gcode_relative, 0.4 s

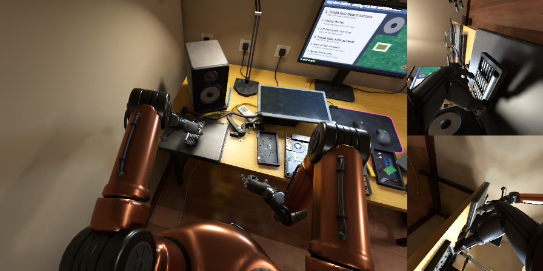R 433 -86 60, 81 4 -58, -5 100 0, 61, tips 12 -11 103, 13 89 104, 5 36 62, -8 34 55. L 592 225 62, 49 0 -87, -2 100 -1, 40, tips 12 -4 105, 14 -75 105, 5 -38 53, -9 -36 47. Camera 51 21 836, 56 16 -81, 28 -96 0

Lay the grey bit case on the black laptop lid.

T1 G91 G1 X0.0 Y0.0 Z0.0 A0.0 B0.0 C0.0 S60.9
T2 G91 G1 X0.5 Y3.4 Z-14.7 A0.5 B-0.2 C-0.1 S24.5
T2 M100 (thumb) 1.0 1.0 0.0
T2 M100 (index) -0.2 -1.0 0.0
